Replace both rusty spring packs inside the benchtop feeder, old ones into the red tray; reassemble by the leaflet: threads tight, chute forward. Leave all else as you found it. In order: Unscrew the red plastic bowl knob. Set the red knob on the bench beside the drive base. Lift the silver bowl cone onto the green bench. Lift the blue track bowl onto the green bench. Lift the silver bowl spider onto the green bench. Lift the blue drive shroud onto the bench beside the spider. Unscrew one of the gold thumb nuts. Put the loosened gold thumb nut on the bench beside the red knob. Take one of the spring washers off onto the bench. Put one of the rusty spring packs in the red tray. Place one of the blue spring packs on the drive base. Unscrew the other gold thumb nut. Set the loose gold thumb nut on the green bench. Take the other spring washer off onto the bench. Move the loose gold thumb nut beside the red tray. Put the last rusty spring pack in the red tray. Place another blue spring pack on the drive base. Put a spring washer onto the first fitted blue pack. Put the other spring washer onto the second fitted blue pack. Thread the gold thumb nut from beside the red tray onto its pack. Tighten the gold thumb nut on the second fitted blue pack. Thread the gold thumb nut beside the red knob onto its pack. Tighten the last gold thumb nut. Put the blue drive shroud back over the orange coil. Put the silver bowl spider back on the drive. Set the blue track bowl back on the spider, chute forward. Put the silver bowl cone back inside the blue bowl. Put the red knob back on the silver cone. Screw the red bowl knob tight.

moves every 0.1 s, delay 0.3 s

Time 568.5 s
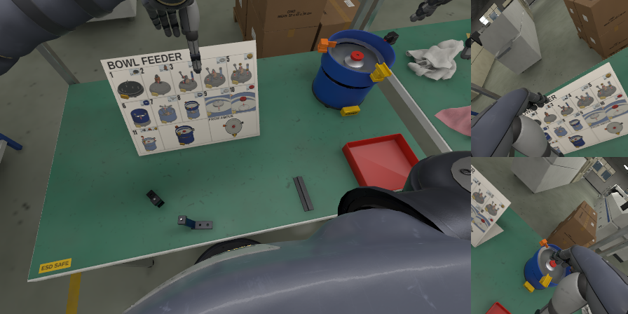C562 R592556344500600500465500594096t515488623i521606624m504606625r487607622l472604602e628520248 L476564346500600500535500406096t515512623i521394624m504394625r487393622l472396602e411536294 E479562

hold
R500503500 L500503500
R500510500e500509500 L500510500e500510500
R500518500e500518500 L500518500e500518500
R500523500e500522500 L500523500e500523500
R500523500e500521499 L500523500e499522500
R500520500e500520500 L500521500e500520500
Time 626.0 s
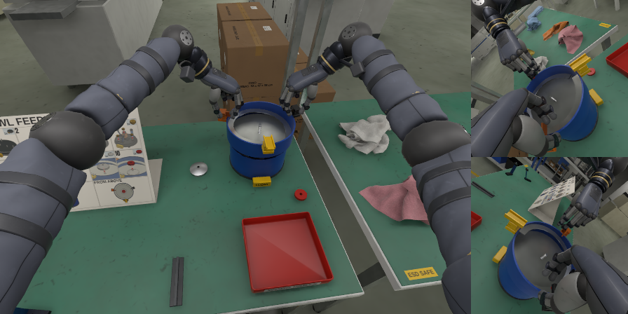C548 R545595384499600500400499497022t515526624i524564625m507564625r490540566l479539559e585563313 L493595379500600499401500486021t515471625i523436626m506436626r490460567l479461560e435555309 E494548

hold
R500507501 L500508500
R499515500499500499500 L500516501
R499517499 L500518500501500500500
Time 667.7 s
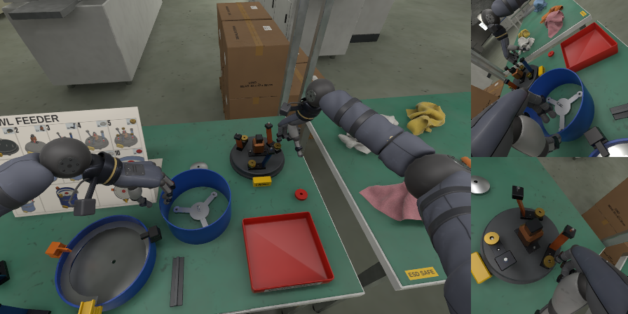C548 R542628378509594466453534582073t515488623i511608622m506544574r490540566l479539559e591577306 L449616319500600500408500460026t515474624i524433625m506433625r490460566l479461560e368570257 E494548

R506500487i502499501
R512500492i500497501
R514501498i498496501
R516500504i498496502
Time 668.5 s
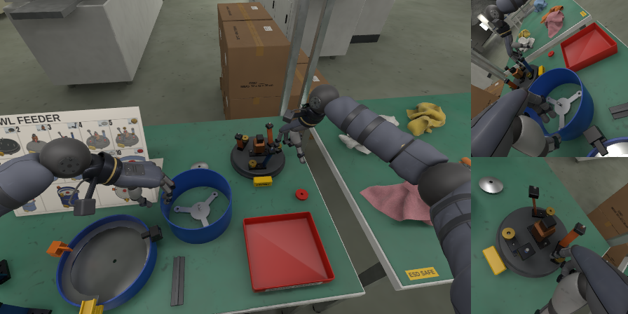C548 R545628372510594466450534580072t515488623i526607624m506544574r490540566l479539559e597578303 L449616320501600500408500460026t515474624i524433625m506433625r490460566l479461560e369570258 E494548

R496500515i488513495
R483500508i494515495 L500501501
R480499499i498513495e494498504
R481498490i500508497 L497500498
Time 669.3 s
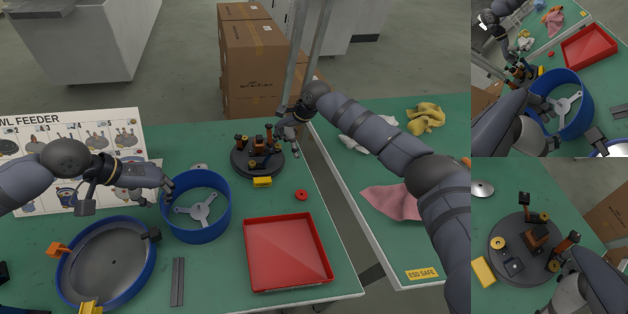C548 R540628375510594467453534581074t516488623i510611621m506544574r490540566l479539559e592577306 L449617319500600500408500460026t515474624i524433625m506433625r490460566l479461560e369570257 E494548

R516501497i501493503
R518500503i498494502
R517500510i497497501 L502500501
R514501516i493500499
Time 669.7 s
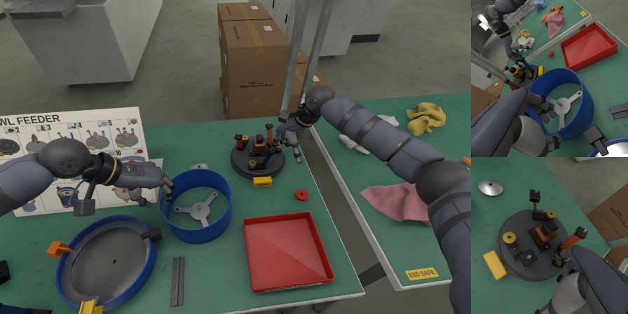C548 R543628371510594467451534581073t515488623i519608623m506544574r490540566l479539559e597578303 L449616319501600500408500460026t515474624i524433625m506433625r490460566l479461560e369570257 E494548

R505501518i493506497
R495500518i495509496 L500500501
R486499514i498508497
R479500509i500505499
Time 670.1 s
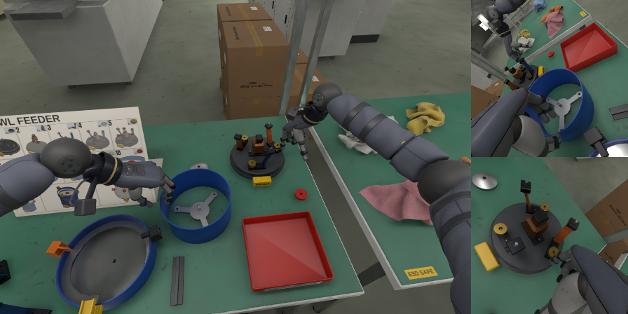C548 R547628375510594466452534581069t515488623i514599625m506544574r490540566l479539559e594577304 L449616320500600500408500460026t515474624i524433625m506433625r490460566l479461560e368570258 E494548

R482501504i502501501
R492500502
Ri502498501
hold
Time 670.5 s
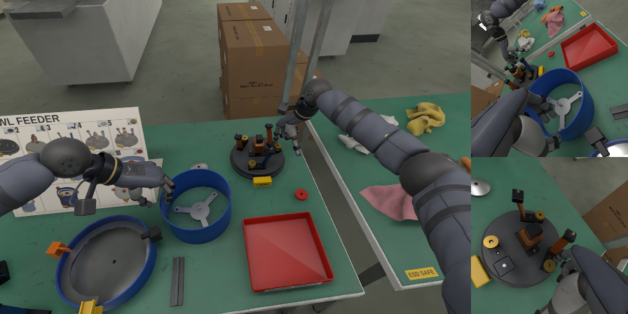C548 R541628380510594466453534581073t515488623i513608622m506544574r490540566l479539559e588577308 L449616319500600500408500460026t515474624i524433625m506433625r490460566l479461560e369570258 E494548

hold
hold
hold
hold
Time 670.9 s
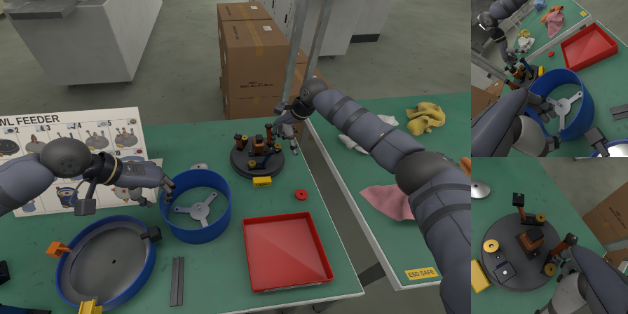C548 R540628380510594466453534581072t515488623i515606623m506544574r490540566l479539559e588577309 L449616319500600500408500460026t515474624i524433625m506433625r490460566l479461560e368570258 E494548

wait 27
R497500490
R495499481
R500499480 L500500499
R506499484
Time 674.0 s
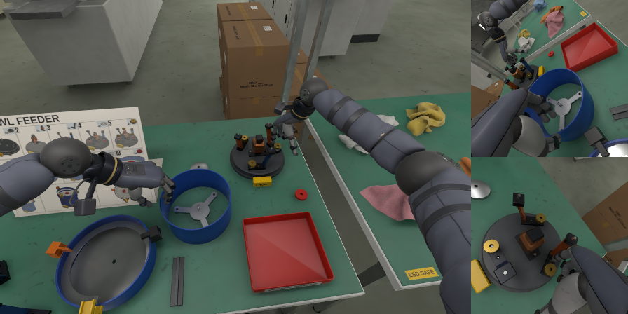C548 R540628380510594466453534581072t515488623i515606623m506544574r490540566l479539559e589577308 L449616319500600500408500460026t515474624i524433625m506433625r490460566l479461560e368570257 E494548

R511500489
R515500494i499498501
R517501501i498496501
R517500507
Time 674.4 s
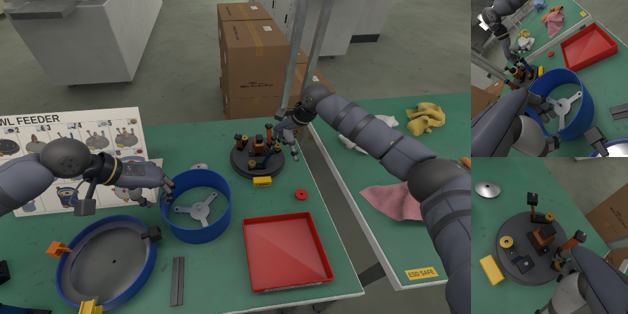C548 R540627372510594467452534581073t515488623i516608623m506544574r490540566l479539559e595578304 L449616319500600500408500460026t515474624i524433625m506433625r490460566l479461560e369570257 E494548

R515500513i495497501
R510501517i494503498
R498501516i495507497
R490499513i495511496
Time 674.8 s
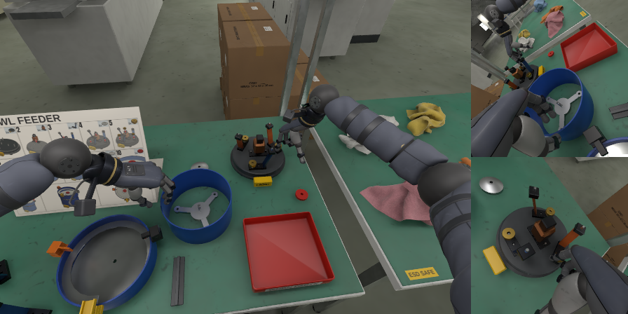C548 R546627372510594466451534581069t515488623i519599626m506544574r490540566l479539559e597578304 L449616320501600500408500460026t515474624i524433625m506433625r490460566l479461560e369570258 E494548

R484499507i498510497e489497508
R483499500i500506498e493497506
R486500493i502503499
R490500488i503500500
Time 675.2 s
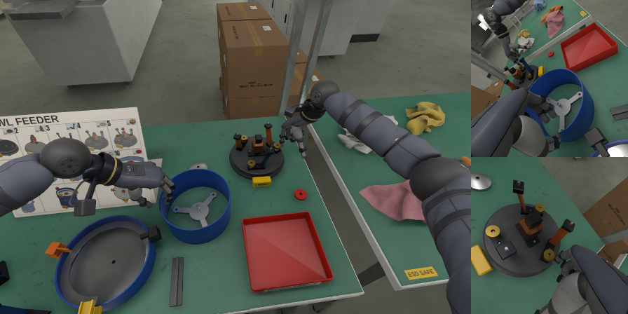C548 R545628378510594466453534581071t515488623i511605623m506544574r490540566l479539559e591576306 L449616319500600500408500460026t515474624i524433625m506433625r490460566l479461560e368570257 E494548

R497500486i503499501
R503500486i503497502
R509500489i502496502
R514500493i500494502
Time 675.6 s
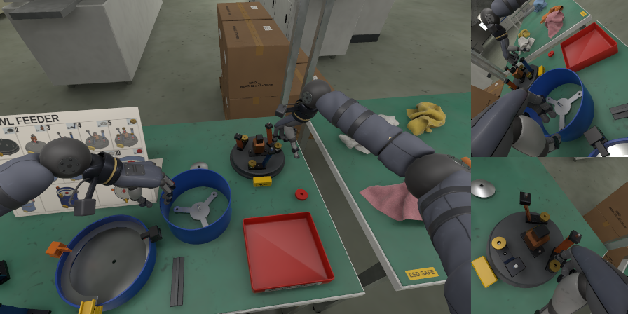C548 R540627375510594467453534581074t515488623i513610622m506544574r490540566l479539559e593577306 L449616319500600500408500460026t515474624i524433625m506433625r490460566l479461560e368570257 E494548

R517500500i498494502
R517500507i497495502
R515501513i494495501
R512501518i490497500
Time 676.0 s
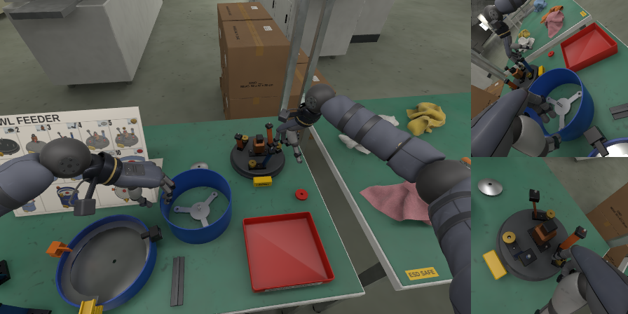C548 R543627371510594467452534581073t515488623i520608623m506544574r490540566l479539559e597577303 L449616319500600500408500460026t515474624i524433625m506433625r490460566l479461560e369570258 E494548

R507501520i489505497 L502500502
R494500518i494511496
R483500513i496512496
R478501507i499511496 L498500499
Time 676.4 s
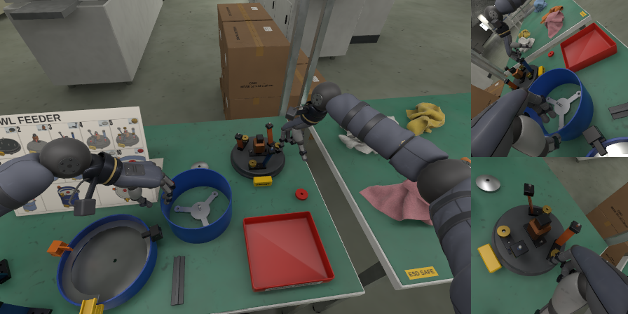C548 R547627376510594466452534580066t515488623i516593627m506544574r490540566l479539559e594576306 L449616320500600500408500460026t515474624i524433625m506433625r490460566l479461560e368570258 E494548

R485500503i500508497
R496500501i503501500
Ri504497502
hold
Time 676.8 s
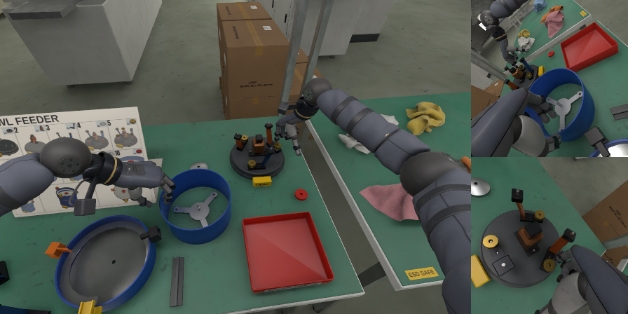C548 R541628380510594466453534581073t515488623i511607622m506544574r490540566l479539559e588576309 L449616319500600500408500460026t515474624i524433625m506433625r490460566l479461560e369570257 E494548

R500500498
R497498490
R496498482
R501498480
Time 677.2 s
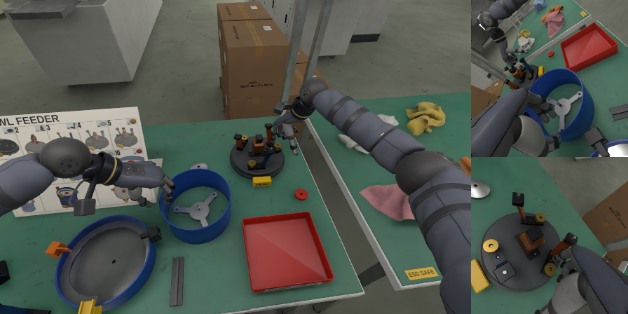C548 R540628380510594466453534581072t516488623i515606624m506544574r490540566l479539559e588576308 L449616319500600500408500460026t515474624i524433625m506433625r490460566l479461560e368570257 E494548

R507499483
R511500489i499499500
R515501495499500500500
R517501501
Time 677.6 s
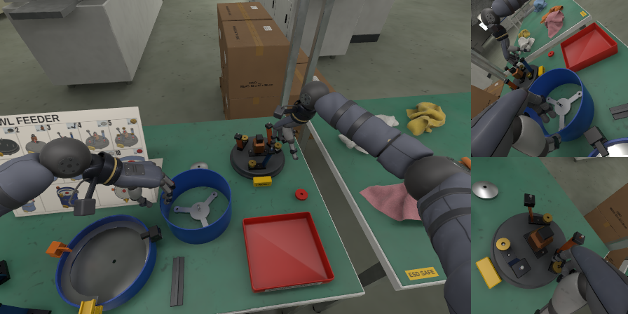C548 R540627373510594467453534581073t516488623i516607623m506544574r490540566l479539559e594578305 L449616319500600500408500460026t515474624i524433625m506433625r490460566l479461560e368570257 E494548

R517501507
R515501514i493498500
R510501518i492502499
R499500517i494506497
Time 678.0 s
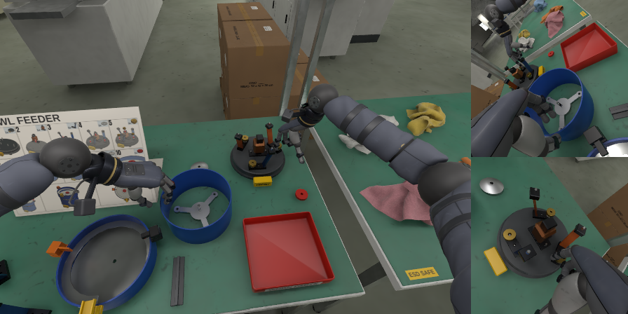C548 R544627371509594466451534580072t515488623i521605624m506544574r490540566l479539559e597578303 L449616319501600500408500460026t515474624i524433625m506433625r490460566l479461560e369570258 E494548

R490499513i497506497
R485499506i499504498
R484499499i501506498
R485500492i503507498e499499501
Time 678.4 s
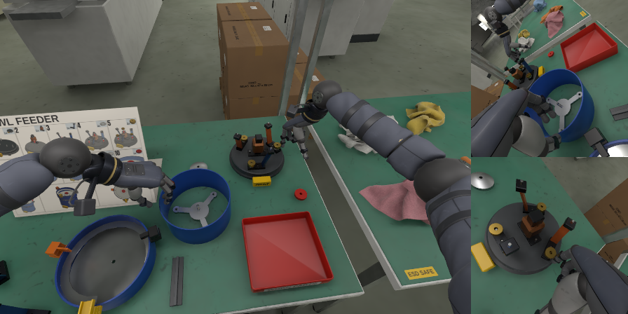C548 R546627377509593466452535581070t515488623i512603624m506544574r490540566l479539559e592577306 L449616319500600500408500460026t515474624i524433625m506433625r490460566l479461560e368570257 E494548

R487500487i504504499
R494500484i506500501
R501501483i505497502
R510501487i503496502
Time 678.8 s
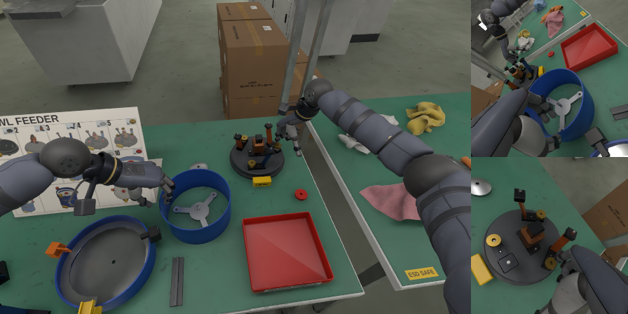C548 R541627376509594466453534582074t515488623i511610621m506544574r490540566l479539559e591576306 L449616319500600500408500460026t515474624i524433625m506433625r490460566l479461560e368570257 E494548

R515500494
R516501501i499497501
R515501508i499500500
R511501513i498503499
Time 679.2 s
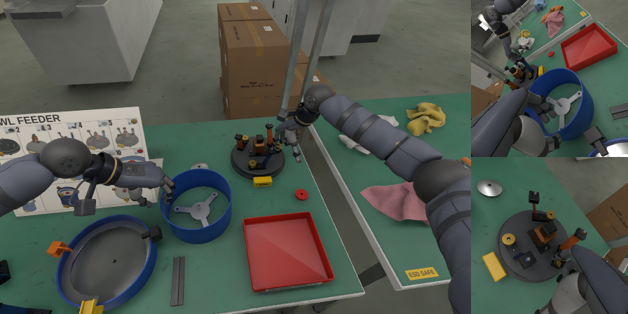C548 R542627371510594466452534581072t515488623i518607624m506544574r490540566l479539559e597577303 L449616319500600500408500460026t515474624i524433625m506433625r490460566l479461560e369570258 E494548

R504500515i497505498
R496500514i497508497
R490500512i498508497
R485499506i500506498
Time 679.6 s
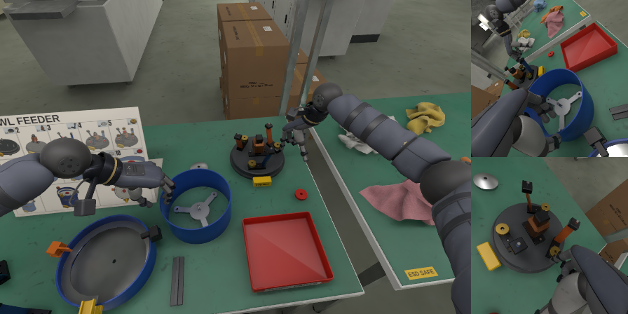C548 R547627374510593466452534581069t515488623i517599626m506544574r490540566l479539559e595576304 L449616319500600500408500460026t515474624i524433625m506433625r490460566l479461560e368570258 E494548

R483499499
R485500493
R488500488i501499501
R493500483i501498501
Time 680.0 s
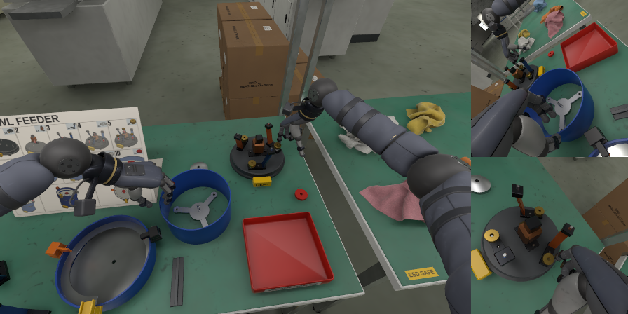C548 R543627378509593466453534581074t515488623i514609622m506544574r490540566l479539559e591576307 L449616319500600500408500460026t515474624i524433625m506433625r490460566l479461560e369570257 E494548

R498498481t500501500i501496501
R500491488500502501500t499506502i500491503m500500499r500500499
R500484498501505502500t500516504i500483505m500500497r500500497l500501498
R501485506502513505500t500506501i500492502m500499500r500500501l500500501
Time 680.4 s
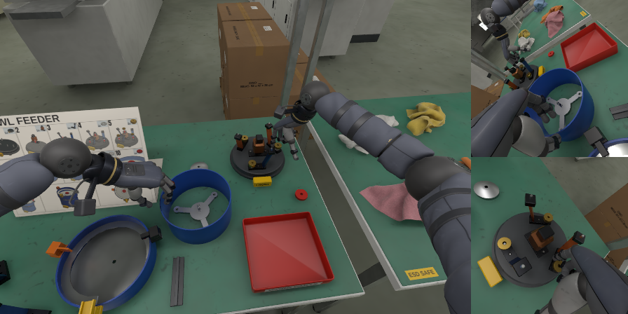C548 R539627372510594466452534581073t515488623i515608623m506544574r490540566l479539559e594578304 L449616319500600500408500460026t515474624i524433625m506433625r490460566l479461560e368570257 E494548

R501492511504521507500t500507502i500491502m500499500r499500500l500501500e509499495
R501497513506526509500t500514501i500484501m500500498r500501499l500500499
R501499514508530509500t500501499i500503498m500501501r500500501l500500501
R501500514510531509500t500503498i500504497r500500501l500499501
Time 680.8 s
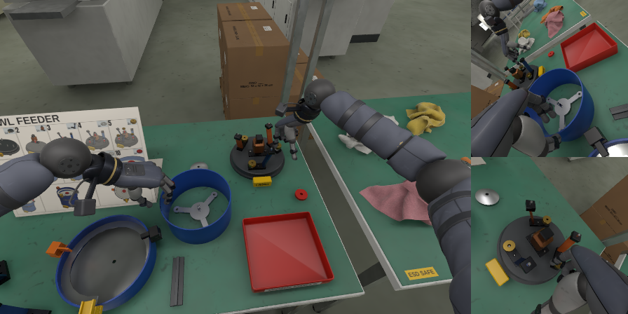C548 R539622372500595468463530588055t515499626i515593627m506543573r490540565l479539559e597577303 L449616319500600500408500460026t515474624i524433625m506433625r490460566l479461560e369570257 E494548

R500502513511531508500t500500498
R499504513511532507500t500506499
R498507513511531506500t500510500i500494499
R498512511510526504500t500511500i500489500
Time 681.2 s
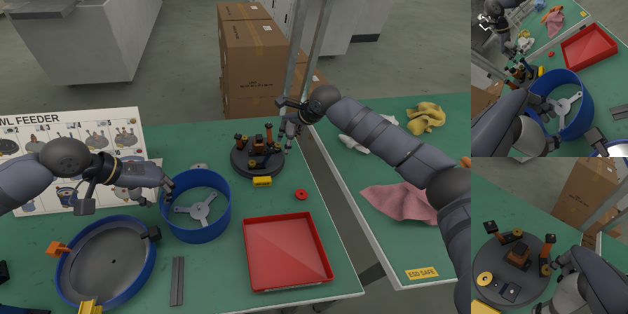C548 R538621379477596485501515599047t515504625i515589628m506544574r490540566l478539560e600581299 L449616319500600500408500460026t515474624i524433625m506433625r490460566l479461560e368570257 E494548

R498515508508520502500t500510500i500488500
R498510504505511501500t500507500i500489500
Rt500507499i500492499m500500499r500500499l501500499
Rt500499500i500497500m500499500r501500500l501500500
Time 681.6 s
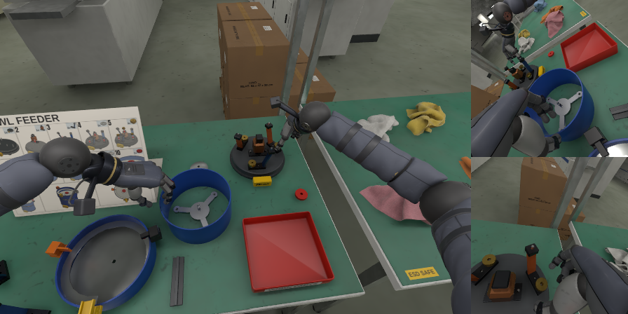C548 R537625385469594511541502591033t515515625i515582626m506544574r490540566l478539560e597588297 L449616319500600500408500460026t515474624i524433625m506433625r490460566l479461560e368570257 E494548

Rt500504499i500493499
R501501500t500499500i499500500r500500501
R501507500t501510498i501490498m500500498r499500499l500501499
R501513499499500500500t500499500i500503500m500501500r499500500l500501500
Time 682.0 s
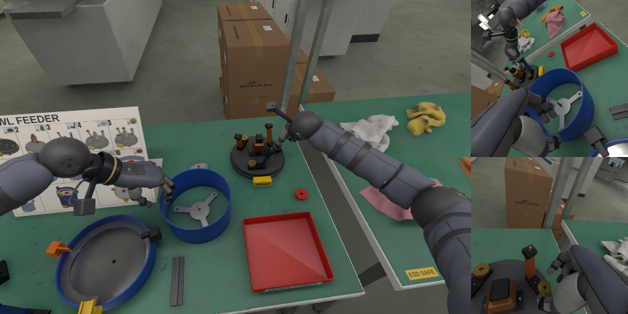C548 R537627386469594516546500589023t515520624i515573625m506543574r490540566l479539559e596589297 L449616319500600500408500460026t515474624i524433625m506433625r490460566l479461560e368570257 E494548

R500512499
R500508500i499506501l500500501
R500505500
hold
